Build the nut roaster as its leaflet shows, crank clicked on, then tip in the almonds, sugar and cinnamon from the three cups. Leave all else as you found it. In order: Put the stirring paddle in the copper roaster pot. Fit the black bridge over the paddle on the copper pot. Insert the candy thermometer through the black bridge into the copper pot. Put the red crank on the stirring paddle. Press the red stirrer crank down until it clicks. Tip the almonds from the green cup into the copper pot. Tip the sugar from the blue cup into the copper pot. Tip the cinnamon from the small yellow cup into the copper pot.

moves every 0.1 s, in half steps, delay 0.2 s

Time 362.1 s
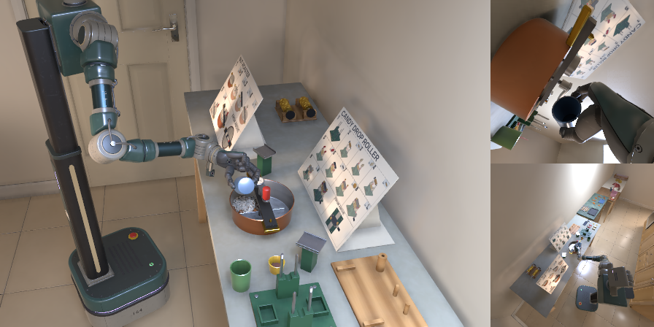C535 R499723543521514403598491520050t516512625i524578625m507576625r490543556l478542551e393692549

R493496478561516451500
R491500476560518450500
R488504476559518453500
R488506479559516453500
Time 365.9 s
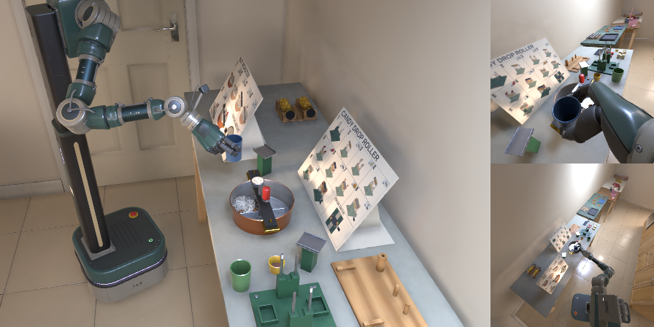C535 R487707580563572530544500410050t516512625i524578625m506576626r490543556l478542551e363682587

B529571500
B529571500
B528569500
B528568499
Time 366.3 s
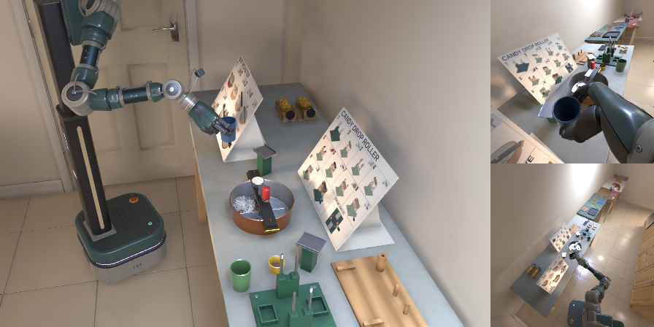C535 R482707611563572530544500410050t516512625i524578625m506576626r490543556l478542551e357682617

B527565499
B526562499
B523557500
B521552500
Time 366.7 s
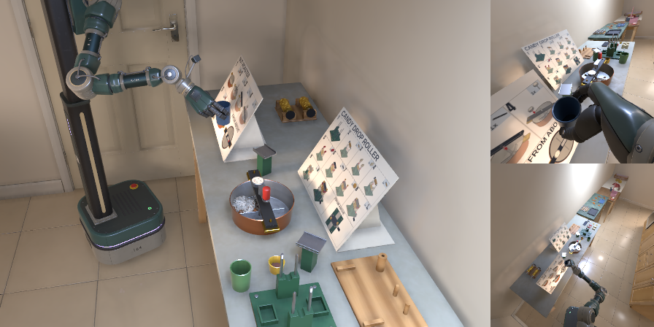C535 R477707639563572530543500410050t516512625i524578625m506576626r490543556l478542551e352682646

B519547500
B517541500
B514534500
B511526500
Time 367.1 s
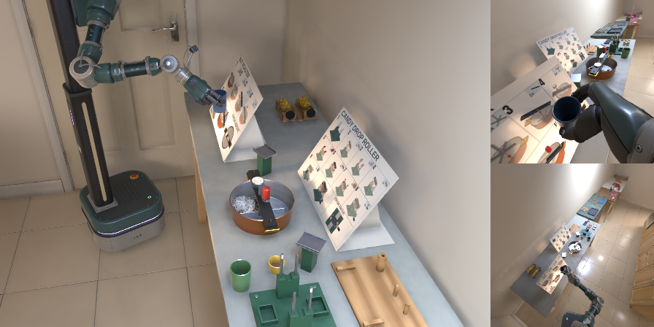C535 R473707660563572530543500410050t516512625i524578625m506576626r490543556l478542551e348682667

Rt500520497 B507518500
B504511500
hold
hold
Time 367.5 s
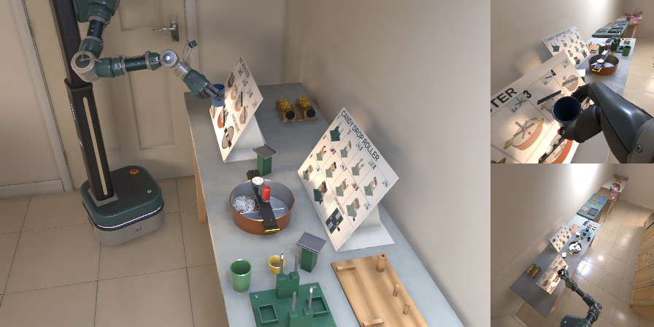C535 R472707669563572530543500410050t516512625i524578625m506576626r490543556l478542551e347682676

hold
hold
hold
R469498538500506500500
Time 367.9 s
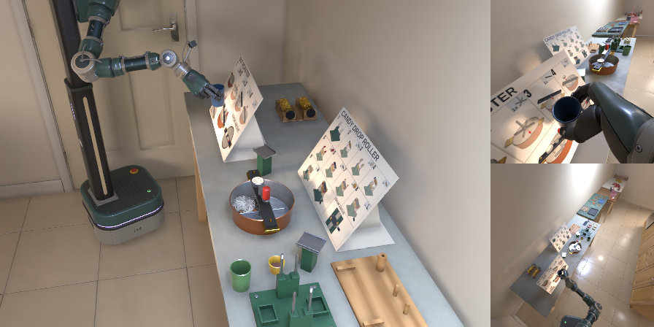C535 R471707668563572530543500410050t516512625i524578625m506576626r490543556l478542551e347682676

R439502571500512500500
R424504594500518500500e445552569
R431502596499518498500e453550573
R442504600500518500500e467550580
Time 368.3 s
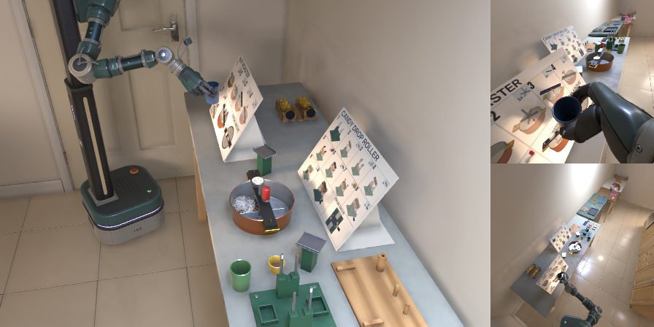C535 R462708679565572525537500407050t515512625i524578625m506576626r490543556l478542551e339689685

R451506606500520500500e481542569
R466506611500522500500e505536555
R480506616502524499500e533534538
R501506617502524499500e563544547
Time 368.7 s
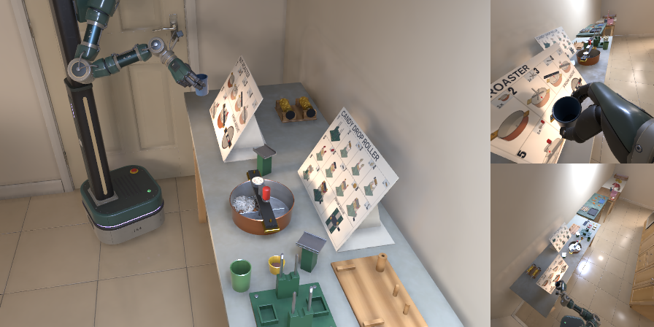C535 R452709699568571516523499403050t515512625i524578625m506576626r490543556l478542551e334698699

R520504615500522500500e591546547
R539506610500522500500e610546563
R554504603500522500500e612542582
R565506597500520500500e610534599
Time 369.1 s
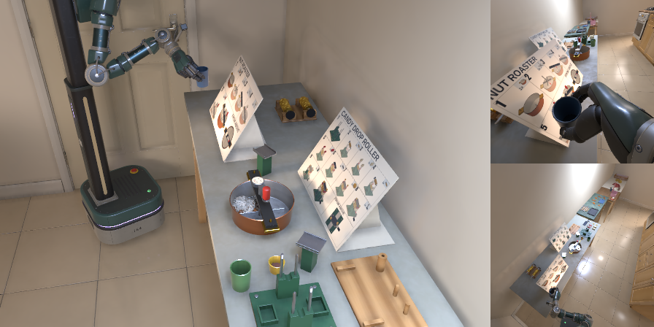C535 R455710721570571504507500400050t515512625i524578625m506576626r490543556l478542551e350707709

R570510590500518500500e601522598
R567534574500514500500e576510580
R558560556502512499500e551502561
R543586538502508499500e529500536
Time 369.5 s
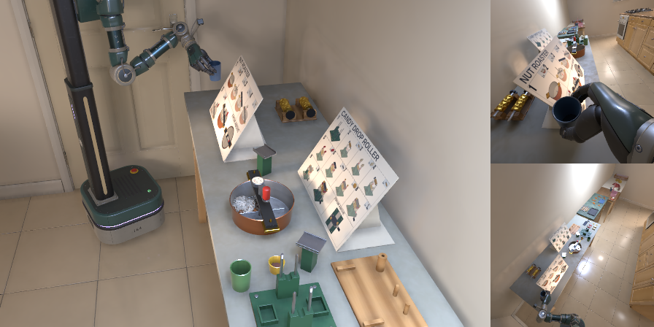C535 R469713739570571495493500400050t515512625i524578625m506576626r490543556l478542551e370712728

R531598526502506499500e528496506
R523600520500504500500e523496497
R518590513e518496506
R509574508i499491499m501489497e506500511
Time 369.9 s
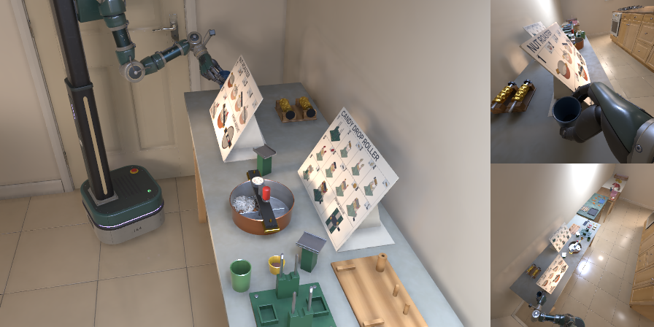C535 R477732745570571491488500401050t515512625i524578625m506576626r490543556l478542551e376711732

R501556504e501500507
R496540501e500500503
R496526501e501500502
R497512500
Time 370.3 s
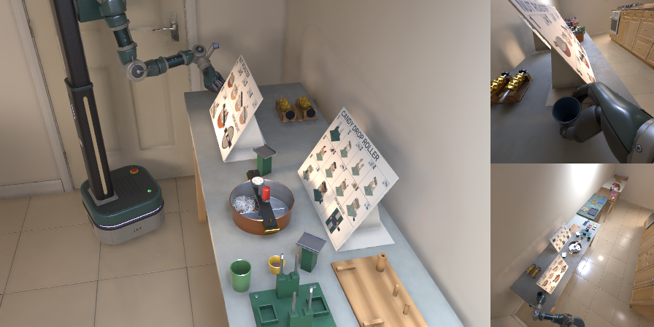C535 R479745746570571491487500401050t515512625i524578625m507576626r490543556l478542551e376711734

hold
R497500500
hold
R496500501500502500500
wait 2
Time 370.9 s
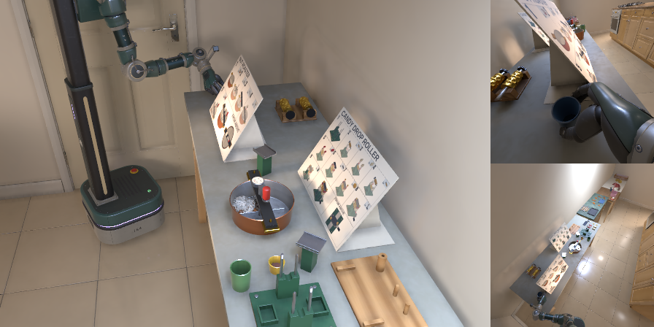C535 R479746746570571491488500401050t516511625i524578625m507576626r490543556l478542551e376711734

Rt500510499i499496499m500494498
Rt499500500i499500500m500499500
Rt500499500i500501500m500501500
Rt500499500i500502500m500502500
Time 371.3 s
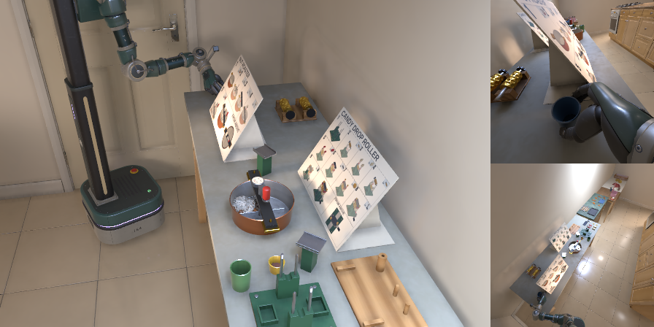C535 R479746746570571491487500401052t516510625i524578625m507576625r490543556l478542551e377711735

Rt500499500i500502500m500502500
Rt500498500i500503500m500503500
Rt499493500i500508500m500511500r500500503l500499503
Rt499491500i500511500m499513500r500499503
Rt499494500r500498507l501498506
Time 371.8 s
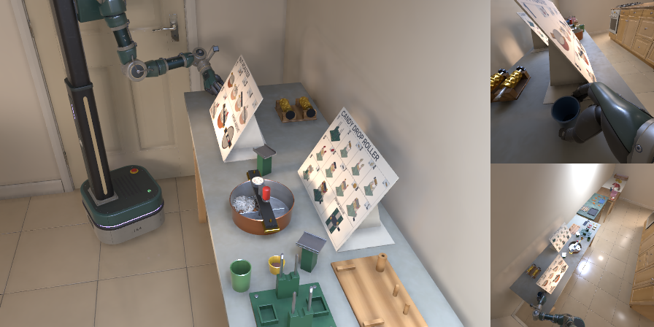C535 R479747746570571491487500401060t516507625i524583626m507581626r490543556l478541551e376712735

Rt500498500r500499504l501499503
hold
Rr500500502l500500502
hold
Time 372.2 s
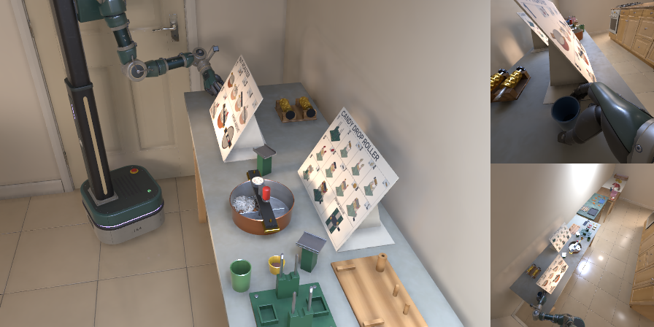C535 R479747746570571491487500401075t515501625i524591625m506592626r490541563l478540557e376712735

Rr500500502
Rr500500502l501500502
Rr500500502
hold
Rr500499501
hold
R499498498
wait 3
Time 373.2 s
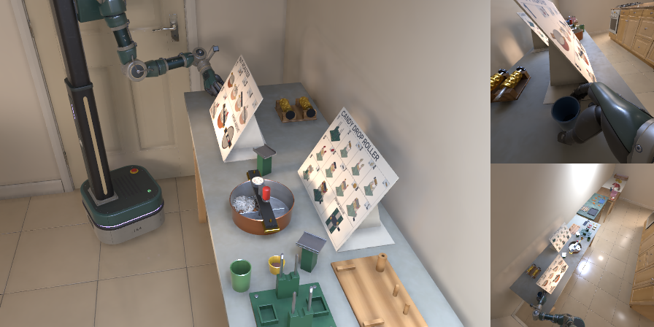C535 R479746746570571491487500401075t515501625i524591625m506592626r490540566l479540559e377711734

R474464503
R452430507
R449404507e473504486
R464400506e493500491
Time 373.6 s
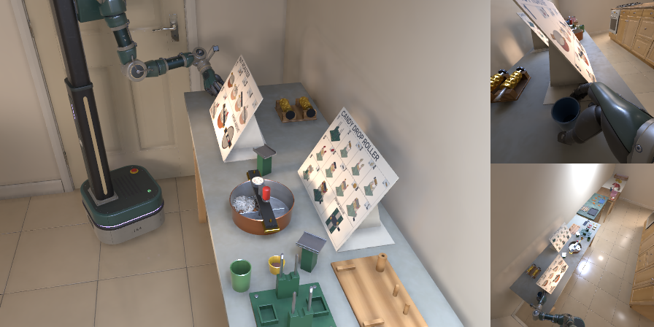C535 R476742746570571491487500401075t515501625i524591625m506592626r490540566l479540559e373712734

R484394502e513498497
R494394502e527496504
R498392501e536494507
R498392501e543492509
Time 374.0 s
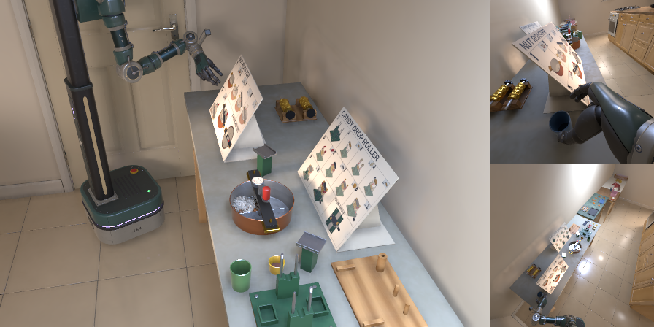C535 R470722747570571491487500401075t515501625i524591625m506592626r490540566l479540559e374712733

R498396501e548490513
R498404501e551488513
R498418501e545488515
R498434501e530492525
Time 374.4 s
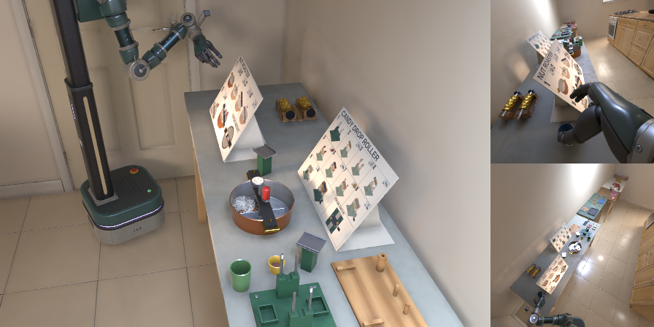C535 R470701747570571491487500401075t515501625i524591625m506592626r490540566l479540559e383710735

R497462500e515496522
Re503500510
R497498500
hold
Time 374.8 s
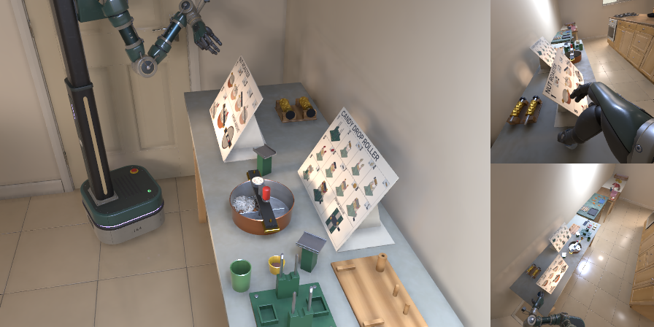C535 R470690747570571491487500401075t515501625i524591625m506592626r490540566l479540559e387709739

hold
B499498499
B498493498
R497498500 B496486496
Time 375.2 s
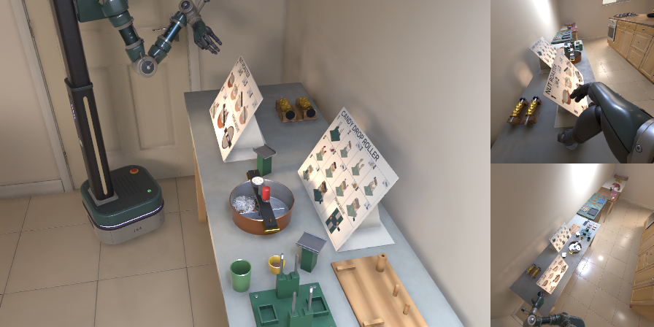C535 R470690747570571491487500401075t515501625i524591625m506592626r490540566l479540559e387709739

B495478493
B493470490
B491463488
B489458486
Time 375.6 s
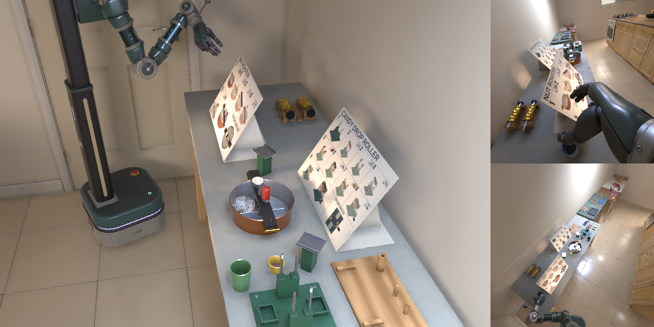C535 R472690737570571489485500401075t515501625i524591625m506592626r490540566l479540559e389709730

B487453485
B486449483
B486446482
B486445481
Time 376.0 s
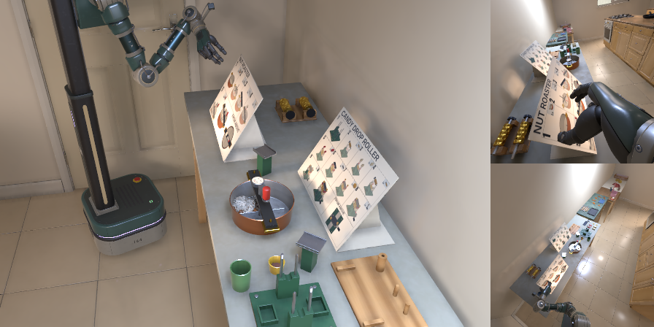C535 R476690712569571487481500402075t515501625i524591625m506592626r490540566l479540559e393709709

B485444482
B485444482
B485445482
B486448482
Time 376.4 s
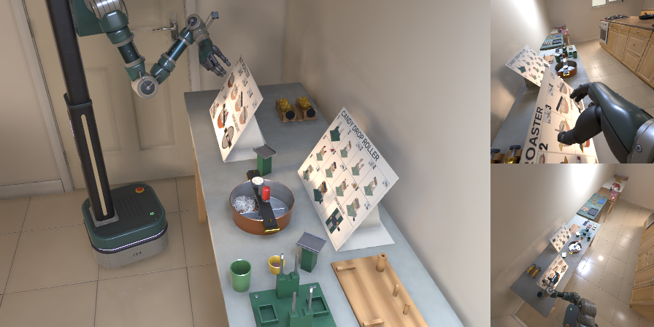C535 R480690682569571483476500403075t515501625i524591625m506592626r490540566l479540559e397709683

B487452484
B489456486
B491461488
B492467489
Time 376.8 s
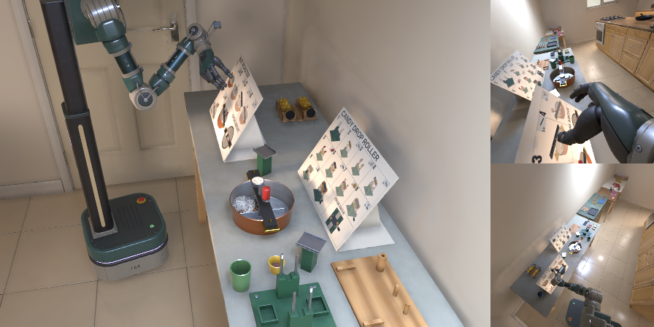C535 R482690655568571480471500404075t515501625i524591625m506592626r490540566l479540559e399709660

B493474491
B495482494
B497490497
B499495498
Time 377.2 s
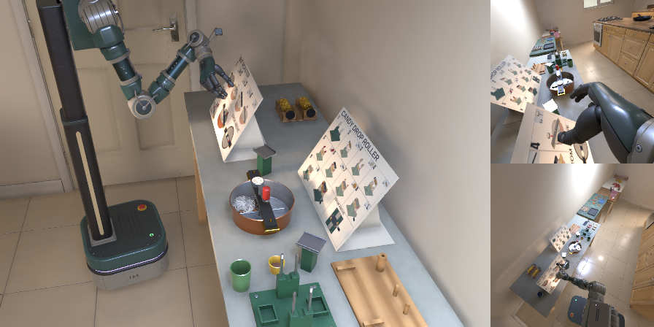C535 R483690640567571478469500405075t515501625i524591625m506592626r490540566l479540559e400709647

B500494498
B500488496
B499480493
B498472490
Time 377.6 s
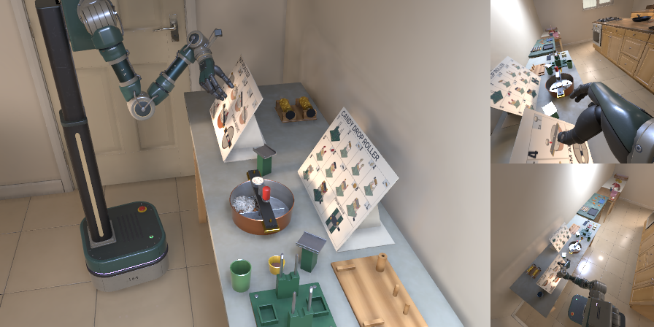C535 R483690637567571477468500405075t515501625i524591625m506592626r490540566l479540559e401709644

B498465488
B497459486
B497454484
B497450483
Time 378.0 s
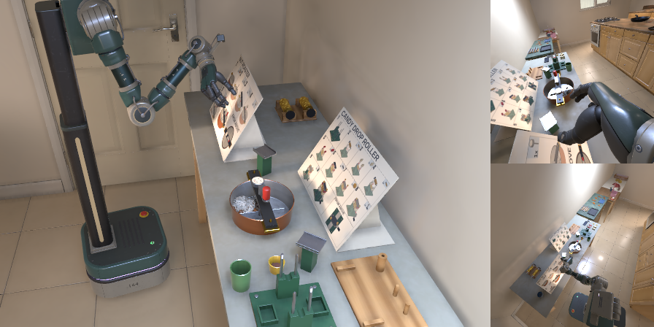C535 R486690619566571475465500406075t515501625i524591625m506592626r490540566l479540559e403709629

B497447482
B496445481
B496444480
B496444480
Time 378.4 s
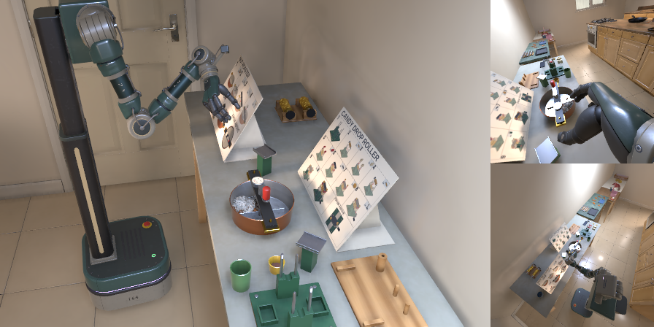C535 R489690592565571472460500408075t515501625i524591625m506592626r490540566l479540559e407709606

B496445481
B496447482
B496450483
B497454484
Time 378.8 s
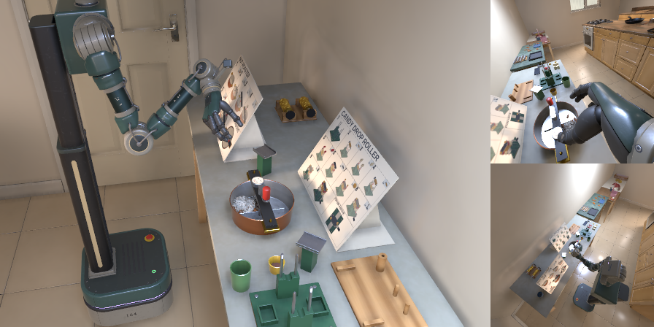C535 R490690563563571469456500410075t515501625i524591625m506592626r490540566l479540559e409709582

B497459485
B498465487
B498472490
B499479493
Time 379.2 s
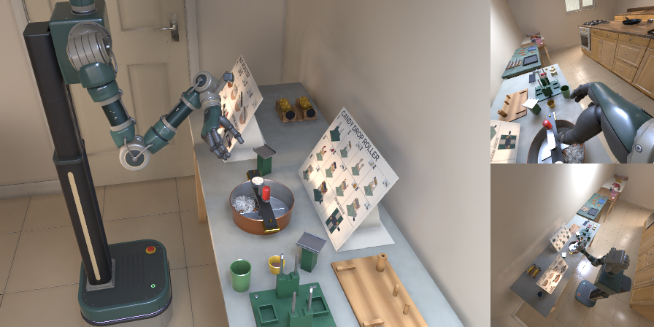C535 R490690540562571466452500412075t515501625i524591625m506592626r490540566l479540559e410709563

B500486496
hold
hold
hold
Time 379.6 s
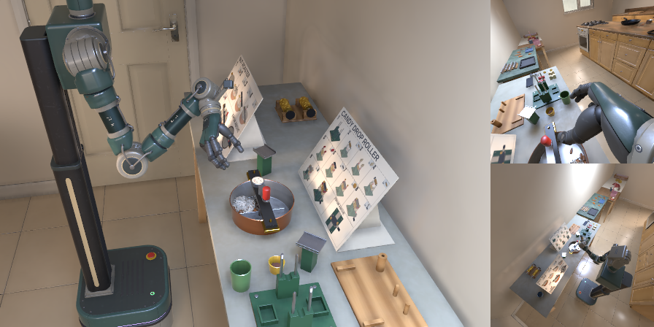C535 R490690532561571465450500413075t515501625i524591625m506592626r490540566l479540559e410709556

hold
hold
hold
hold
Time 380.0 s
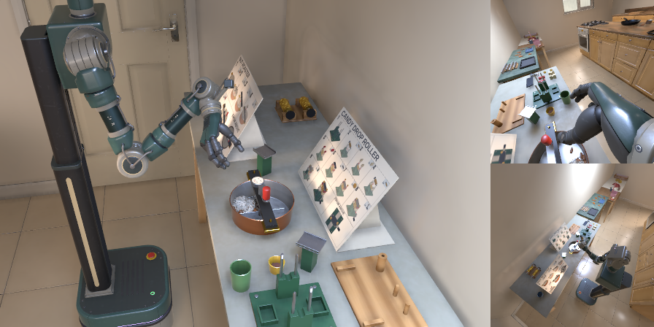C535 R490690533562571465451500413075t515501625i524591625m506592626r490540566l479540559e410709556

hold
hold
R521518468500496500500t500503500i500497500m500497500
R543538432500492500500i500498500m500498500
R554554414500492500500t500501500
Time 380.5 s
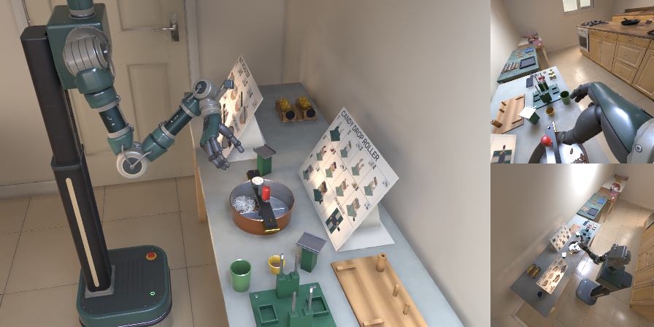C535 R490690532562571465451500413075t515501625i524591625m506592626r490540566l479540559e410709555

R552558415500492500500t500501500i500499500m500499500e493500485
R550564422500490500500t500508500i500495500m500495499r500500499l500500499e494500489
R548568426500490500500t500501500i500499500m500499500r500501500l500499500e498496478
R544574427499492498500t500507500i500496500m500496500r500500499l500500499e501492466
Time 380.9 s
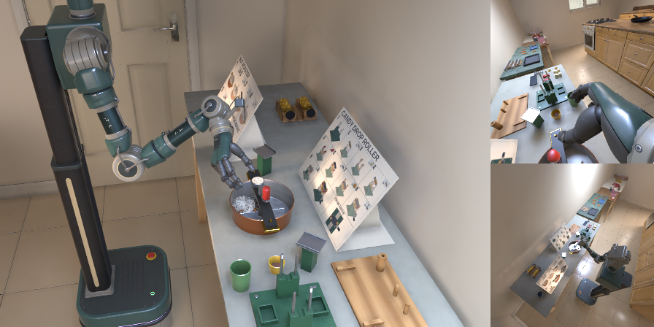C535 R501701515563571469456500410070t515504625i524589625m506589626r490540566l479540559e409708551

R544576427499492498500t499497500i500502500m500502500r500500501l500500501e505490465
R542580431502492499500i500502500e509488467
R542580433502492499500e516486469
R537580437500494500500e522484473
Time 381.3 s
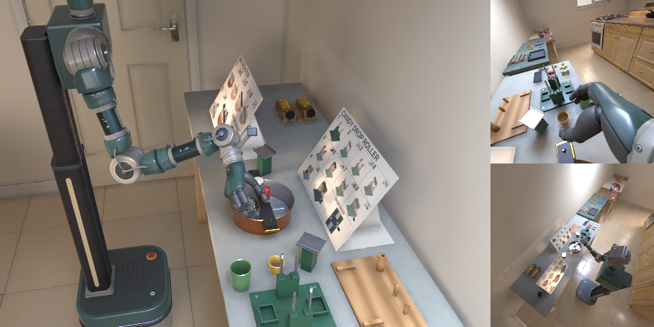C535 R511716501565571473461500408064t515508625i524587625m506587625r490540566l478539559e410707545

R533574445499494498500e524484476
R526560456499496498500
R518548468500496500500
R509526483
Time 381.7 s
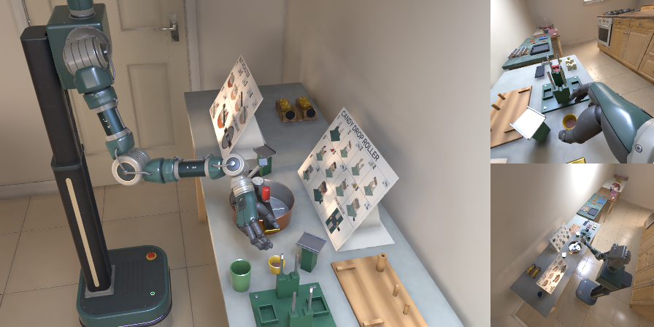C535 R519732489567571476466500406068t515505625i524589625m506589625r490540566l478539560e414704540

hold
R497498500
hold
hold
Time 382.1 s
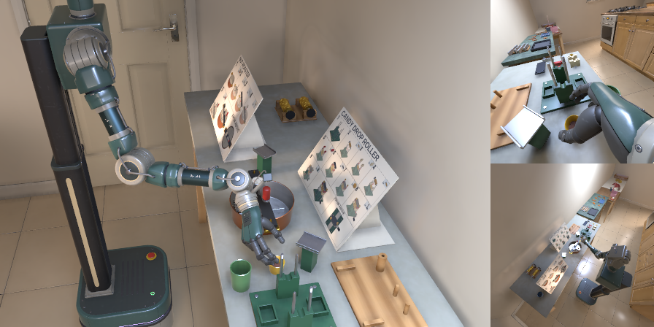C535 R521737485567571477467500406068t515505625i524589625m506589625r490540566l478539560e416703539

R497518505t500503500i500496500m500496500
R493536508
R492550509
R494548505t500502500
